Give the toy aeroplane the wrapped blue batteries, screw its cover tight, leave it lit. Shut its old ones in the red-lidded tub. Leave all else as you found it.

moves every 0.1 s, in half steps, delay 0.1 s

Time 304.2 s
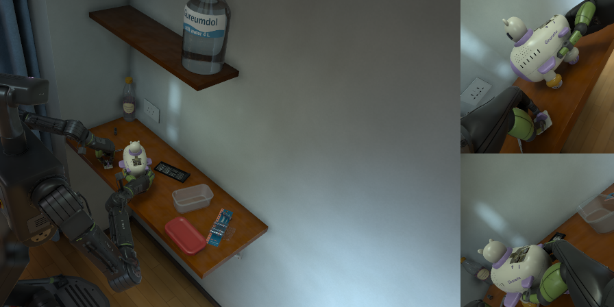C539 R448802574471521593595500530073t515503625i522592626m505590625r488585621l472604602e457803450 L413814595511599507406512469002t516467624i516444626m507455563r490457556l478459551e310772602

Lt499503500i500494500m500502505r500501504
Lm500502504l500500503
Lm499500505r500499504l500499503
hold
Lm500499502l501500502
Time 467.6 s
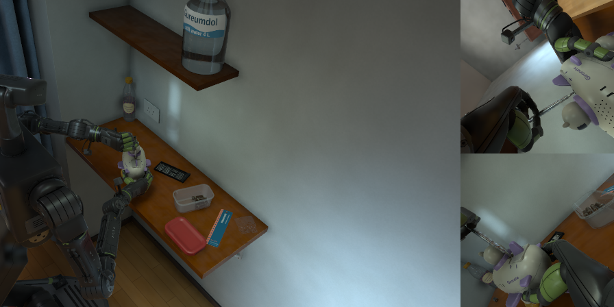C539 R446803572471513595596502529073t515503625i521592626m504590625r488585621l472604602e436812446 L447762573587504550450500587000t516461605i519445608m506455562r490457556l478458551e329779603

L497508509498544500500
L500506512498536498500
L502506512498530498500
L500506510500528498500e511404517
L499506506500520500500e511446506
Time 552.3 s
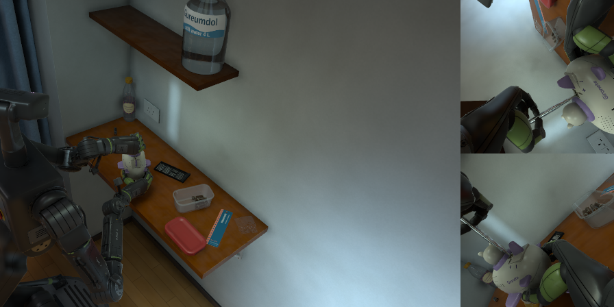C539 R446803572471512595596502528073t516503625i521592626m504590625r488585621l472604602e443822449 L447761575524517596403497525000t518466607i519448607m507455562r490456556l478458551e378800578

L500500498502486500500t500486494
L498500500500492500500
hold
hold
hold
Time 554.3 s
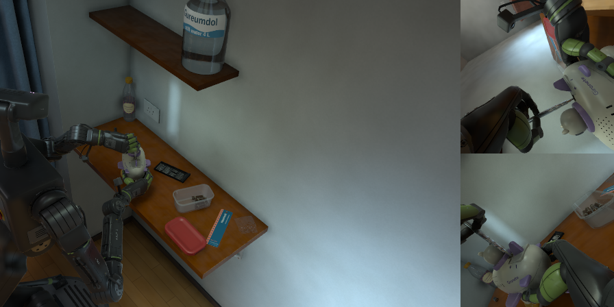C539 R446803572471512595596502529073t516503625i521592626m504590625r488585621l472604602e443822449 L447763574572518567432503573000t515463606i519447608m507455562r490456556l478458551e353802592

L497508505500554502500
L497508505500550502500e425418554
L499508504498540500500e445424541
L501506508e471456521
hold
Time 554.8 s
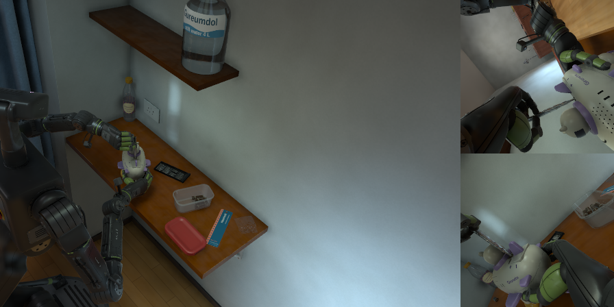C539 R446803572471513595596502528073t516503625i521592626m504590625r488585621l472604602e443822449 L447764573593518531468503595000t515461605i519445608m507455562r490456556l478458551e331783606

L500508500500502502500
L500508500
hold
hold
L500508502498514502500
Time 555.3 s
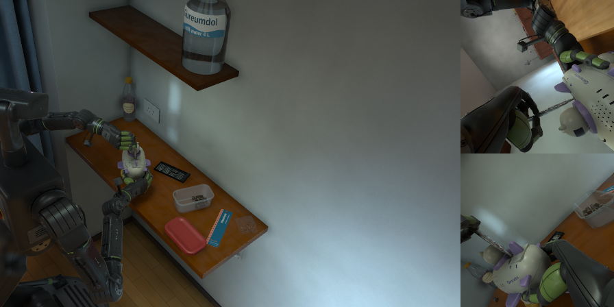C539 R446803572471513595596502528073t516503625i521592626m504590625r488585621l472604602e443822449 L447764573594518530469503595000t515461605i519445608m507455562r490456556l478458551e330781607

L499510506496528503500e489488506
L499510508496536503500e503514495
L499510504498542500500t508475483i509530467
L498510502498548500500
L498510502498550500500
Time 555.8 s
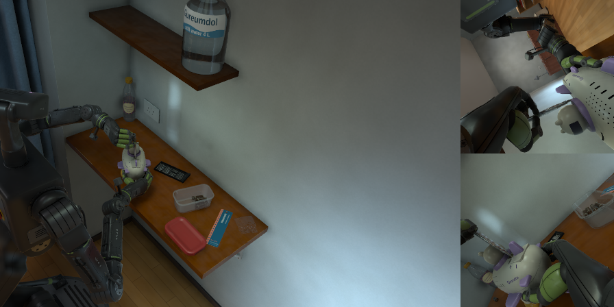C539 R446803572472513595596502528073t516503625i521592626m504590625r488585621l472604602e443822449 L447764573598519502497505600000t515461605i519445608m507455562r490456556l478458551e331782607

L498510502498548498500
L498510502498548498500
L498506502498540500500
L500492500500522500500e531488501
L499482496504494497500e491490505
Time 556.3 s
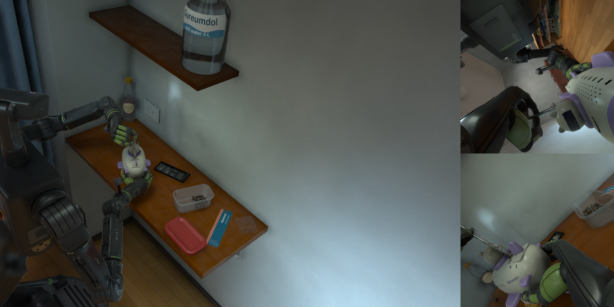C539 R446803572471512595596502529073t516503625i521592626m504590625r488585621l472604602e443822449 L446765573591518464536506593000t515461605i519445607m507455562r490456556l478458551e345786605

L495484491508456489500t507475484i509530469e434500506
L490494485515428481500t506479488i508528474r500500499l500499499
L489496483513432482500i508528473
L494494489506452489500t506476485i508529470
L501496494501466496500t507474483i509530468l501500500
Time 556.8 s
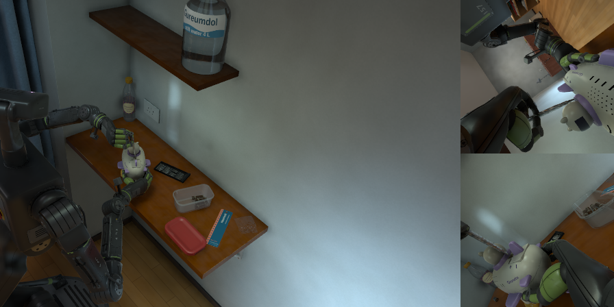C539 R446803572472513595596502528073t516503625i521592626m504590625r488585621l472604602e443822449 L445762572599509508493496600000t516462605i519446607m507455562r490456555l478458550e330783606

L503498495502470500500t506476485i508529470
L503498493502470500500t505480489i507527475m500499499r499500499e505494503
L503498493500470498500t505484493i506525479m500499498r499499498l500499499
L505498493500470498500t505488495i506522482
L507498495500462500500t505491497i505520485r500500499
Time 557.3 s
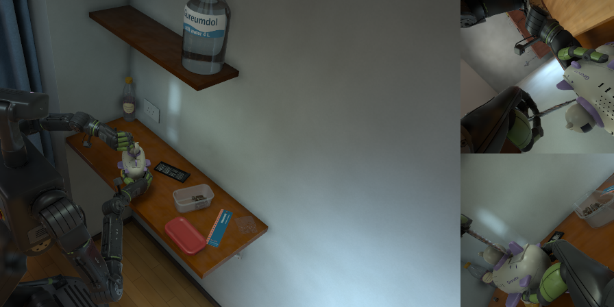C539 R446803572472513595596502528073t516503625i521592626m504590625r488585621l472604602e443822449 L445761571594507534466496594000t516463606i519447608m507454561r490456554l478457550e328781607

L509498495500448502500t504489496m500500501r500500501l500501501
L510498497500436502500t504483493i505520482
L512496500498430502500t504479489i506521479m500501502r500500501
L513496504493420505500t505476486i507523476
L512496510487408508500t506472482i508525472
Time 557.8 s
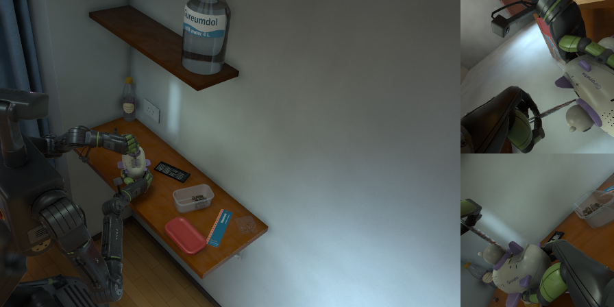C539 R446803572471513595596502528073t516503625i521592626m504590625r488585621l472604602e443822449 L447761573563509577423497563000t517465607i519448608m507455562r490456555l477458550e353800593

L507498507489420506500t506470479i508527468
L502500500496446503500
L500502498500470502500t506473483i508527470e537498464
L498502500500484502500t506477487i508526473l501500500e518508471
L498502500500492500500t505482491i506524478m500499498r500499499l500499499
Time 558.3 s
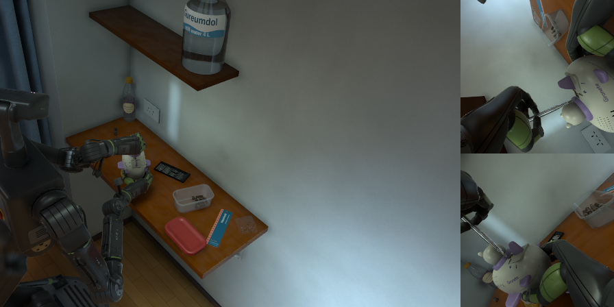C539 R446803572471512595596502529073t516503625i521592626m504590625r488585621l472604602e443822449 L447761575516517597401498516000t516462606i519447607m507455563r490456555l477458550e380799576

Lt505486494i506521481
Lt504490496i505518484r500500499
Lt504489496i505518485m500500501l501501501
hold
L498498500499498496500t503486494r500500501
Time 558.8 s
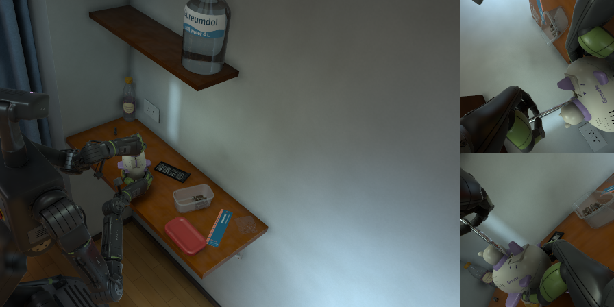C539 R446803572471512595596502529073t516503625i521592626m504590625r488585621l472604602e443822449 L446761575513517598401498514000t517465607i519448607m507454561r490456554l477458550e381800574

L498496500495496491500
L498498500495498491500
L498500500
L498502500
L500504500
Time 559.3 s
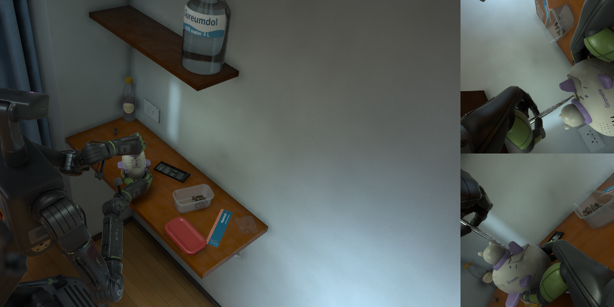C539 R446803572471512595596502529073t516503625i521592626m504590625r488585621l472604602e443822449 L446761575513519597401504512000t518466607i519448607m507454562r490456555l478458550e381801573

hold
hold
hold
L498496500
L498496498500500502500
L498498498
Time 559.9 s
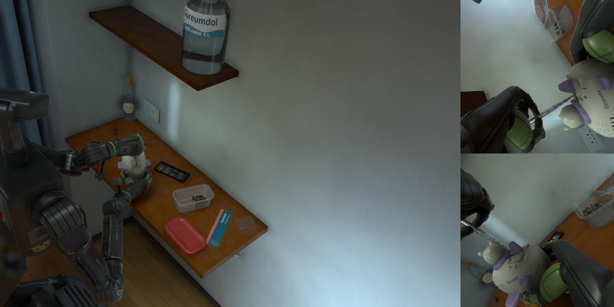C539 R446803572471512595596502529073t516503625i521592626m504590625r488585621l472604602e443822449 L447762575513519597401504512000t518466607i519448607m507454562r490456555l478458550e381801573

L498504500498500500500
L497510505493500497500
L495514509489504496500
L495510507491526495500
L494504501497548494500
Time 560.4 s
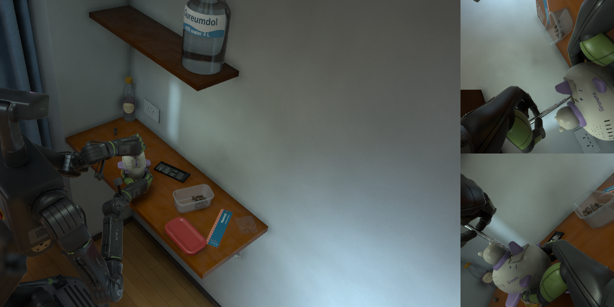C539 R446803572471512595596502529073t516503625i521592626m504590625r488585621l472604602e443822449 L446764576517523596401506516000t518466607i519448607m507454562r490456555l478458550e379803573

L494504499499558494500t503482491i505519483e413508564
L494504501499560496500t504478488i506521480
L494506501500560498500t504476485i506523477
L496506499500560498500t504473483i507525474
L496506499500562500500t505471480i508527470
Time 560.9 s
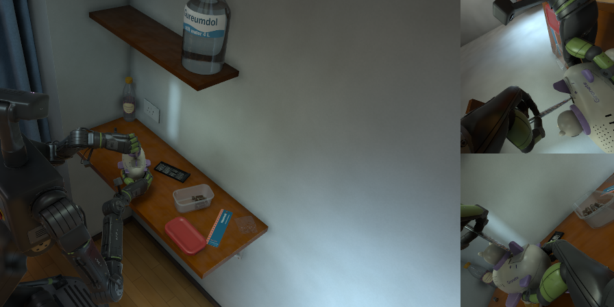C539 R446803572471512595596502529073t516503625i521592626m504590625r488585621l472604602e443822449 L447764575563521574423509563000t518464606i519448607m507454562r490456555l478458550e357804588

L496506501500562500500t505471480i508528469
L496506503498554500500
L498506502498548500500i509529468
L498504502498538500500e449426540
L499502504498520500500
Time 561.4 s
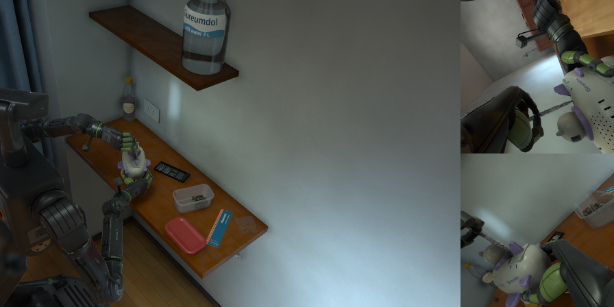C539 R446803572471513595596502528073t516503625i521592626m504590625r488585621l472604602e443822449 L447765573591521535462509592000t516462606i519446608m507454562r490456555l478458550e334789604

hold
L502502500500502502500
hold
hold
L496504501500516502500
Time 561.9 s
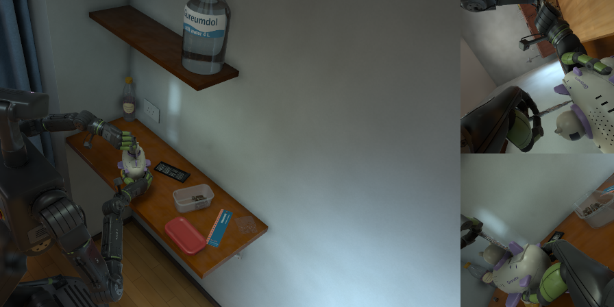C539 R446803572471513595596502529073t516503625i521592626m504590625r488585621l472604602e443822449 L447765573593521530468509594000t516462606i519446608m507454562r490456555l478458550e330783606

L492506503500530502500e485478508
L493506507500536502500e500504498
L494506503500542502500t507474481e521526489
L496506503498546500500
L496506501498548500500
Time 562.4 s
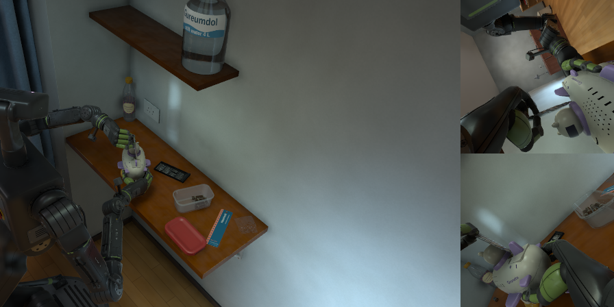C539 R446803572471513595596502528073t516503625i521592626m504590625r488585621l472604602e443822449 L446766574598522502496509600000t517462606i519445608m507454562r490456555l478458550e330782607

L496506501498550500500
L498506500498550500500
L498500500498540500500
L498486498500522502500e531484505
L499476496504496499500e493484509
